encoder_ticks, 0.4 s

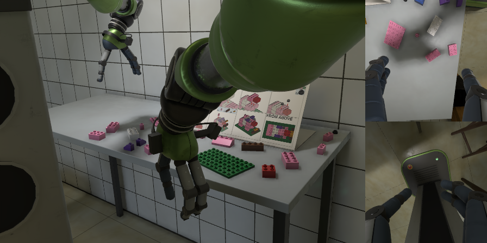R joints -61 -33 104 21 -36 148, 161 -30 826, 0 0 -100, -18 -98 0, 52, tips 0 -35 146, 12 34 146, -12 34 146. L joints 41 32 53 -28 -115 -46, 439 590 946, 0 0 -100, -100 0 0, 126, tips 0 75 145, 12 -74 147, -12 -74 147. Torso joints 786. Base. Camera -167 -426 1138, 63 72 -31, 74 -67 -6
1357,1678,3236,2283,1643,3733,52,0,-35,146,12,34,146,-12,34,146,2511,2415,2652,1734,738,1526,126,0,75,145,12,-74,147,-12,-74,147,786,0,0,2048

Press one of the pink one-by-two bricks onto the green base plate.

1358,1678,3236,2283,1642,3732,52,0,-35,145,12,35,146,-12,35,146,2511,2416,2650,1734,739,1526,126,0,75,145,12,-74,147,-12,-74,147,786,68,71,2079
